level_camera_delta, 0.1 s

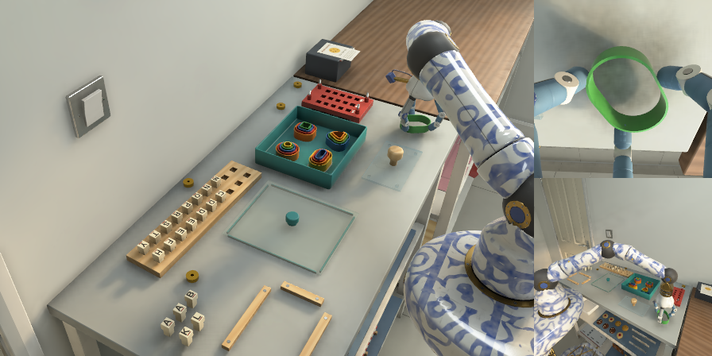R 421 835 1260, 0 100 0, 82 0 57, 65, tips 0 -40 147, 35 20 147, -35 20 146. Base. Camera 864, 1 64 77, 100 -2 0

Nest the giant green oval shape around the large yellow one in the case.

R483467489500491500485t500503499i496497499m504498499 B500500500
